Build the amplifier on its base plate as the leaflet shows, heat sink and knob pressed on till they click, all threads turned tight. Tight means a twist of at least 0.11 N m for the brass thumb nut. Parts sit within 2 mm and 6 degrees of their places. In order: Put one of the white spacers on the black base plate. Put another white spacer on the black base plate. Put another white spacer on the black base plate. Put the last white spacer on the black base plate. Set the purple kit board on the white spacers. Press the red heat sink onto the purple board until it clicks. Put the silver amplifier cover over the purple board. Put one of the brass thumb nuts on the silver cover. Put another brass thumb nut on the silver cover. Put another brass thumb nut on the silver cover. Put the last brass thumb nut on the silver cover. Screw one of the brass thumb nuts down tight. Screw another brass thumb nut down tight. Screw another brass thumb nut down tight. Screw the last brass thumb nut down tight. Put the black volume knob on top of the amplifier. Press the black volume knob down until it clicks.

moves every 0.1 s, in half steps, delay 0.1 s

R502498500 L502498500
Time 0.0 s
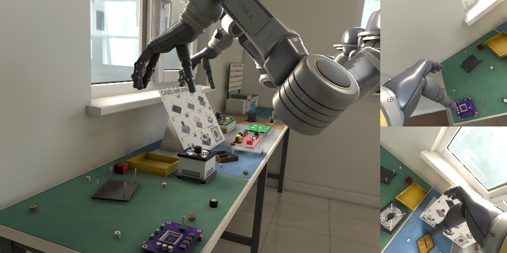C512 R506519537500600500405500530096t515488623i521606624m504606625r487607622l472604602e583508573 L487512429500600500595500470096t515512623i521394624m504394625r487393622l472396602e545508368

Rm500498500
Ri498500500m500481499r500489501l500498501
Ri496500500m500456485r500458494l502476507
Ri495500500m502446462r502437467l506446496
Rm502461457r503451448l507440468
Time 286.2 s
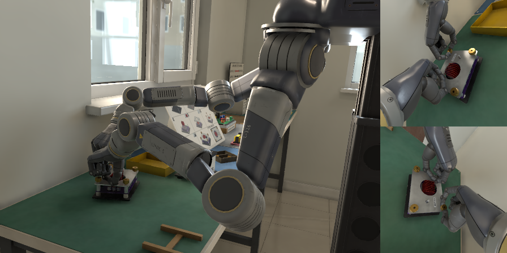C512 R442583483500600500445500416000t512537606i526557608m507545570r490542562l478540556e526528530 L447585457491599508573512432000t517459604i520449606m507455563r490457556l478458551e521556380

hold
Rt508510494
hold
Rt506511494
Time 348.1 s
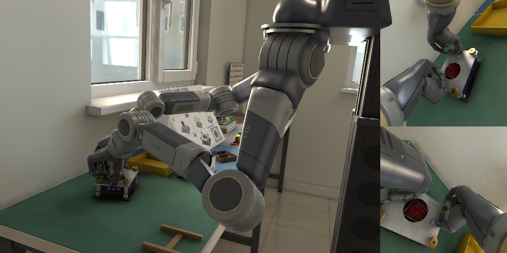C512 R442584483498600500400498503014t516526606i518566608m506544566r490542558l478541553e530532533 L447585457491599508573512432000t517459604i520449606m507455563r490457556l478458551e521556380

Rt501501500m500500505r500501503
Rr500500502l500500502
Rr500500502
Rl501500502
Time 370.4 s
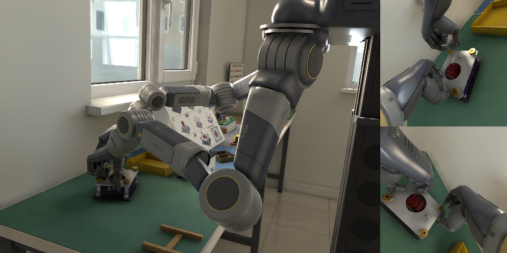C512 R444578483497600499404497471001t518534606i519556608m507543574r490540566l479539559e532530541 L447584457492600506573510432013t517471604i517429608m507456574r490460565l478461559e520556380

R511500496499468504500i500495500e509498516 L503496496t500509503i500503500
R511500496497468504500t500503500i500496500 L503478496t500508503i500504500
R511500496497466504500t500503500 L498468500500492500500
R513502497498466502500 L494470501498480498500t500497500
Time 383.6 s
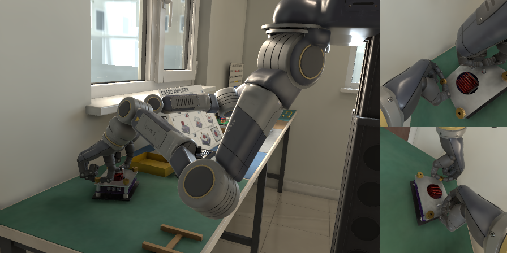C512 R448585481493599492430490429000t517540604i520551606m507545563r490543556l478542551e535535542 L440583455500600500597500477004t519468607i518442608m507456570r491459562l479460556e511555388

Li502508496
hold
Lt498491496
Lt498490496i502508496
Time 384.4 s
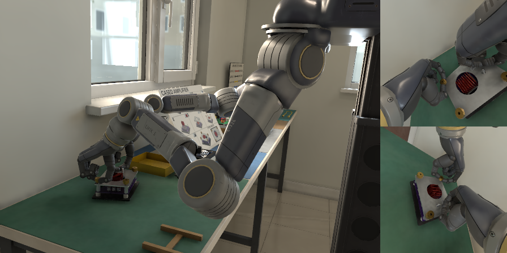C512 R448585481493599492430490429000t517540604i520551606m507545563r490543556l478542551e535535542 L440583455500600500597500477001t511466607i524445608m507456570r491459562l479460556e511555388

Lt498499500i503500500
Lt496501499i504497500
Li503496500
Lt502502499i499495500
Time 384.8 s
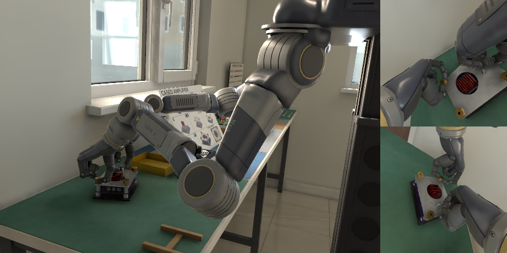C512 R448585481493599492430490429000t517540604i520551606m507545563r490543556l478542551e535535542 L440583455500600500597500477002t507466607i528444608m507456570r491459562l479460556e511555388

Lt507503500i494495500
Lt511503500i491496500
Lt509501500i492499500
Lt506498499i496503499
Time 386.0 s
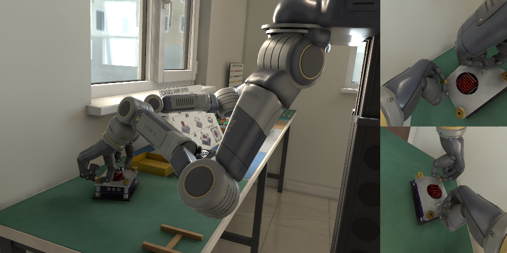C512 R448585481493599492430490429000t517540604i520551606m507545563r490543556l478542551e535535542 L440583455500600500597500477003t516467607i520443609m507456570r491459562l479460556e511555388

Lt499490496i501509496
Lt500489496
Li499508496
Lt498498500i502501500
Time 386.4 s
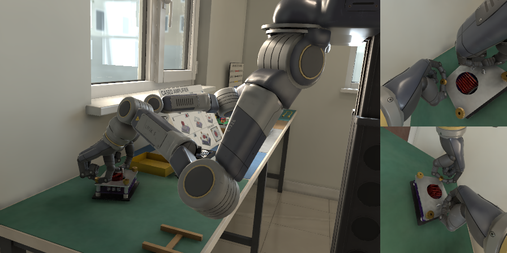C512 R448585481493599492430490429000t517540604i520551606m507545563r490543556l478542551e535535542 L440583455500600500597500477001t510466607i524445608m507456570r491459562l479460556e511555388

Lt497501500i504498500
Lt497501499i504496500
Lt500502499i501496500
Lt505502500i496495500
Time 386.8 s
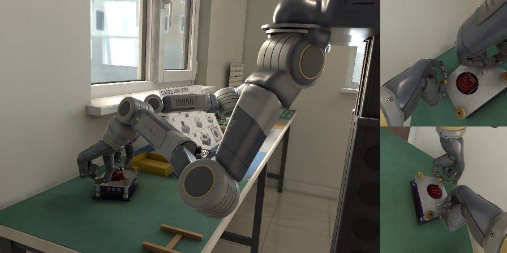C512 R448585480493599492430490429000t517540604i520551606m507545563r490543556l478542551e535535542 L440583455500600500597500477002t507466607i528443608m507456570r491459562l479460556e510555388

Lt509503500i491496500
Lt510502500i491497500
Lt507500500i494501500
Lt504496499i499506499
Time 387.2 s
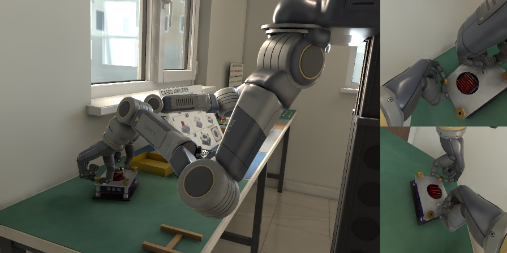C512 R448585480493599492430490429000t517540604i520551606m507545563r490543556l478542551e535535542 L440583454500600500597500477008t517470607i519438609m507456570r491459562l479460556e511555388

Lt501492497i501510497
Lt501490497i502510497
Lt499491497i501508497
Lt498491497
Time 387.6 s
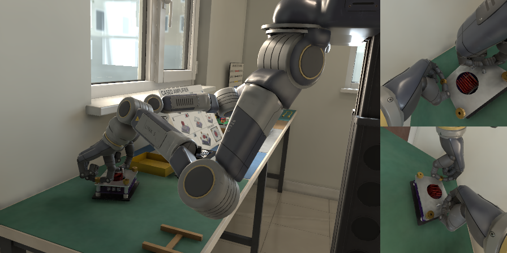C512 R448585481493599492430490429000t517540604i520551606m507545563r490543556l478542551e535535542 L440583454500600500597500477004t518468607i519443608m507456570r491459562l479460556e511555388

Li502508496
Lt498491496
Lt498490496
Li501509496
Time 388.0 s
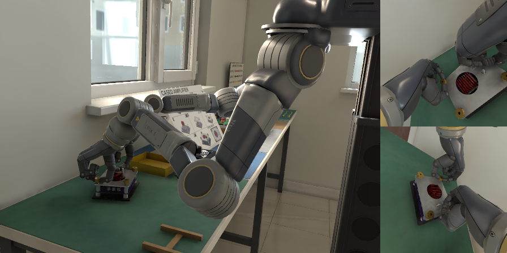C512 R448585481493599492430490429000t517540604i520551606m507545563r490543556l478542551e535535542 L440583455500600500597500477003t515467607i521443609m507456570r491459562l479460556e511555388

Lt499489496i501509496
hold
Li499508496
Lt497500500i503499500
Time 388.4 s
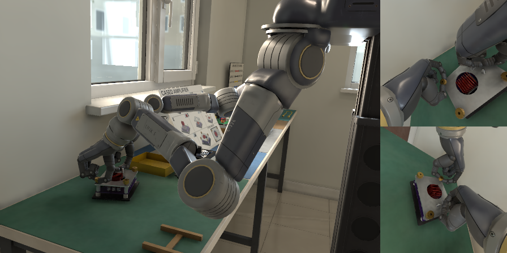C512 R448585481493599492430490429000t517540604i520551606m507545563r490543556l478542551e535535542 L440583455500600500597500477000t510466607i524445608m507456570r491459562l479460556e511555388

Lt496501500i504497500
Lt498502500i503496500
Lt503502499i498495500
Lt508503499i493495500
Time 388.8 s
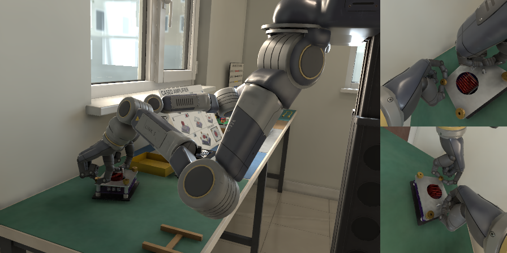C512 R448585480493599492430490429000t517540604i520551606m507545563r490543556l478542551e535535542 L440583455500600500597500477003t507467607i528442608m507456570r491459562l479460556e510555388

Lt511503500i491497500
Lt509501500i493499500
Lt505497499i497504499
Lt501493498i500508498
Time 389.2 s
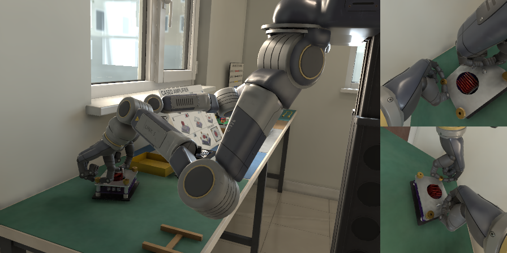C512 R448585480493599492430490429000t517540604i520551606m507545563r490543556l478542551e535535542 L440583454500600500597500477008t518470607i518438608m507456570r491459562l479460556e511555388

Lt500490497i501510497
Lt499491497i502509497
hold
Lt499491497
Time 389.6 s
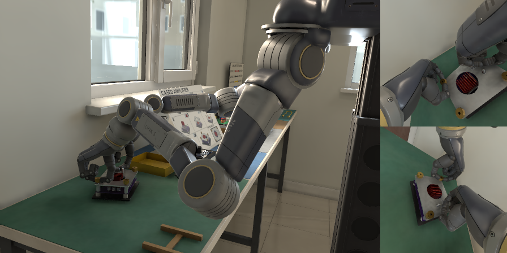C512 R448585481493599492430490429000t517540604i520551606m507545563r490543556l478542551e535535542 L440583455500600500597500477004t518468607i519443608m507456570r491459562l479460556e511555388

Lt498491496
Lt498490496i502508496
Lt498490496
Lt499489496i502509496
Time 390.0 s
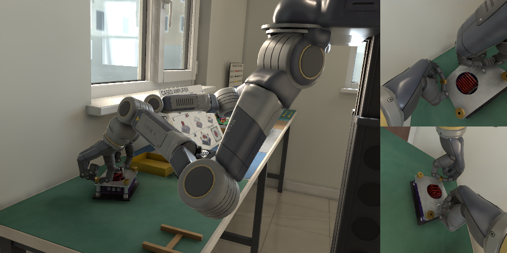C512 R448585481493599492430490429000t517540604i520551606m507545563r490543556l478542551e535535542 L440583455500600500597500477003t514467607i521443609m507456570r491459562l479460556e511555388

hold
Lt501489496
Lt498499500i502500500
Lt497501499i503497500
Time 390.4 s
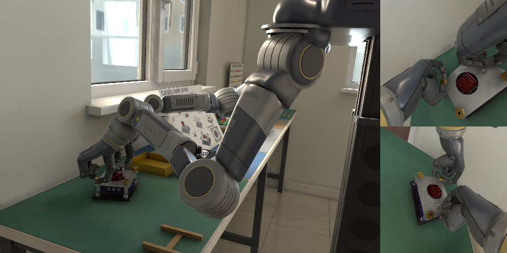C512 R448585481493599492430490429000t517540604i520551606m507545563r490543556l478542551e535535542 L440583455500600500597500477000t510465607i526446608m507456570r491459562l479460556e511555388

Lt497502499i503496500
Lt501502499i500496500
Lt506503500i495496500
Lt510503500i491496500
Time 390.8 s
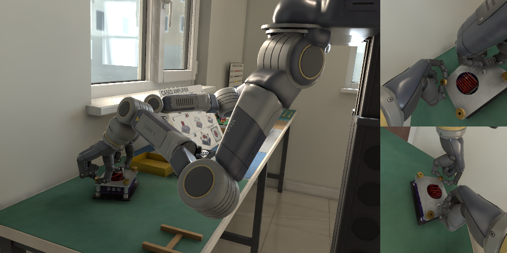C512 R448585480493599492430490429000t517540604i520551606m507545563r490543556l478542551e535535542 L440583455500600500597500477004t508468606i528441608m507456570r491459562l479460556e510555388

Lt510502500i492497500
Lt506499500i495501500
Lt503494499i499507499
Lt501491498i501511497
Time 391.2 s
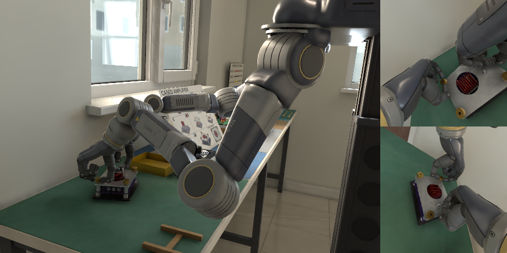C512 R448585480493599492430490429000t517540604i520551606m507545563r490543556l478542551e535535542 L440583455500600500597500477007t519469606i518439608m507456570r491459562l479460556e511555388

Lt499491497i502510497
hold
Lt498491497
Li501508496
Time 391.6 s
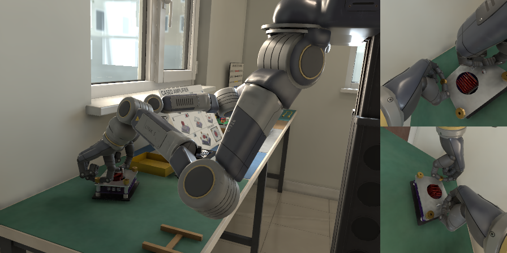C512 R448585480493599492430490429000t517540604i520551606m507545563r490543556l478542551e535535542 L440583455500600500597500477004t517468607i520443609m507456570r491459562l479460556e511555388

Lt498491496
Lt499490496i502508496
Lt498490496i502509496
Lt499489496
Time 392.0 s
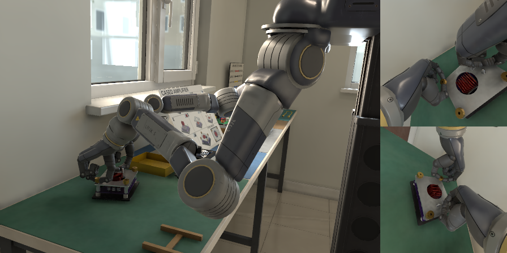C512 R448585481493599492430490429000t517540604i520551606m507545563r490543556l478542551e535535542 L440583455500600500597500477003t513467607i522444609m507456570r491459562l479460556e510555388

hold
Lt498498500i502501500
Lt497500500i504499500
Lt496501499i504497499
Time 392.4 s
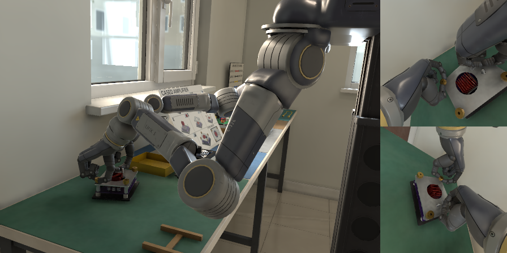C512 R448585480493599492430490429000t517540604i520551606m507545563r490543556l478542551e535535542 L440583455500600500597500477001t509466607i525445609m507456570r491459562l479460556e510555388

Lt499501499i502497499
Lt504502499i497496500
Lt509503500i493496500
Lt511503500i491497500
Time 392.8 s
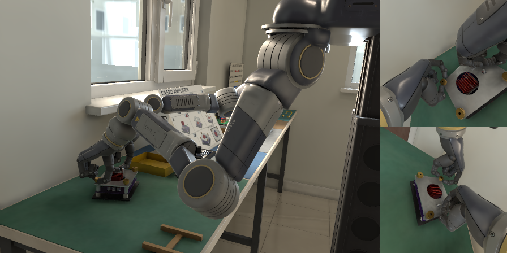C512 R448585480493599492430490429000t517540604i520551606m507545563r490543556l478542551e535535542 L440583454500600500597500477005t510468606i526440608m507456570r491459562l479460556e510555388

Lt508500500i494499500
Lt504496499i497504499
Lt501492498i500509498
Lt501490497i502510497
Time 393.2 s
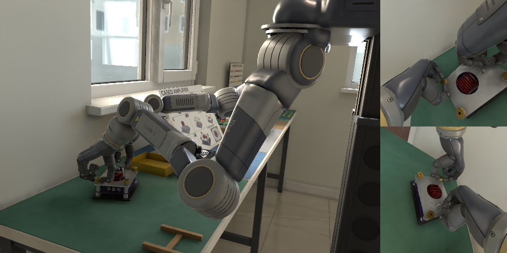C512 R448585480493599492430490429000t517540604i520551606m507545563r490543556l478542551e535535542 L440583454500600500597500477006t519469606i518441608m507456570r491459562l479460556e511555388

Lt499491497i502509497
Lt498492497
Lt498491496
Lt498491496
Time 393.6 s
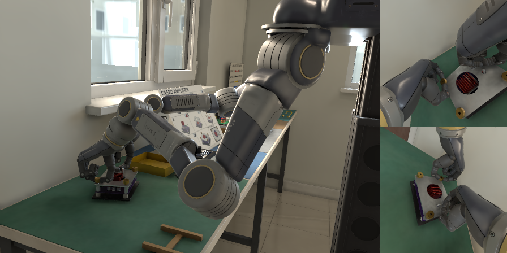C512 R448585480493599492430490429000t517540604i520551606m507545563r490543556l478542551e535535542 L440583455500600500597500477004t516468607i519443609m507456570r491459562l479460556e511555388

Lt499490496i502508496
Lt499490496
Lt499489496i502509496
hold
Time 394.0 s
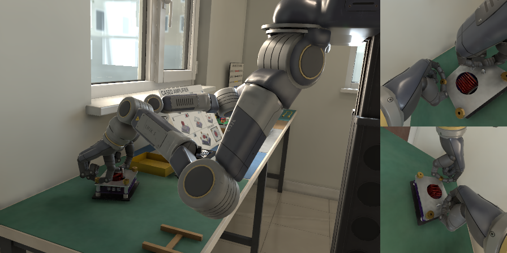C512 R448585480493599492430490429000t517540604i520551606m507545563r490543556l478542551e535535542 L440583455500600500597500477002t512467607i523444608m507456570r491459562l479460556e511555388

hold
Lt498499500i502499500
Lt496501500i503497501
Lt497502499i503496500
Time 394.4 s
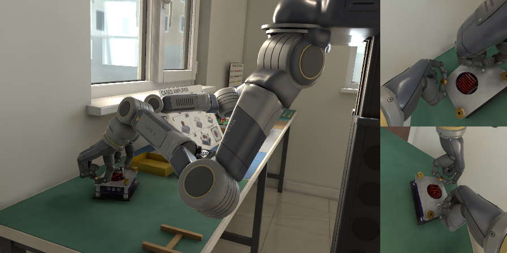C512 R448585480493599492430490429000t517540604i520551606m507545563r490543556l478542551e535535542 L440583455500600500597500477000t509466607i526445608m507456570r491459562l479460556e511555388

Lt502502499i499496500
Lt507503500i494495500
Lt511503500i491496500
Lt509501500i492499500
